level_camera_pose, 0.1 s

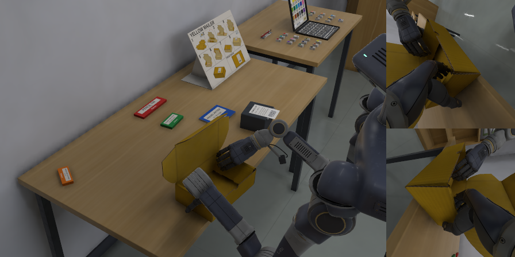R 128 994 1217, -55 74 40, -65 -7 -76, 35, tips 15 19 124, 21 71 125, 4 67 125, -12 66 122, -28 68 109. L 21 1018 1037, -39 90 22, -63 -9 -77, 80, tips 14 -2 126, 20 -100 125, 4 -94 125, -13 -92 121, -28 -93 107. Base. Camera 1040, 0 57 82, 100 -1 0
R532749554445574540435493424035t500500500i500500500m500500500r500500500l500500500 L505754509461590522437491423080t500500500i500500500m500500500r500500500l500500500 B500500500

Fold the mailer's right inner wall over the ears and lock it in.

R532750555448573544435499424018t502512498i500491499m500496499r500498500l501497500 L505756509460589520437489423066t501499500i501505501
